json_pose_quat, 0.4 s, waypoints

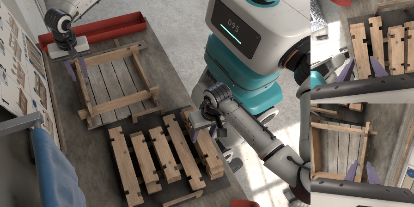R 604 -266 955, 0 -1 -100, 99 -15 0, 34. L 309 156 882, -1 0 -100, 98 -19 -1, 62. Base. Camera 658 411 1709, -27 -47 -84, -87 49 1
{"right": {"position": [0.604, -0.266, 0.955], "rotation": [0.002, 0.758, 0.652, -0.002], "gripper": 0.034}, "left": {"position": [0.309, 0.156, 0.882], "rotation": [0.003, -0.772, -0.636, 0.002], "gripper": 0.062}, "base": [0.000, 0.000, 0.000]}

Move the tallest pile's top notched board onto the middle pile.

{"left": {"position": [0.308, 0.156, 0.883], "rotation": [0.001, -0.772, -0.636, 0.001], "gripper": 0.022}}
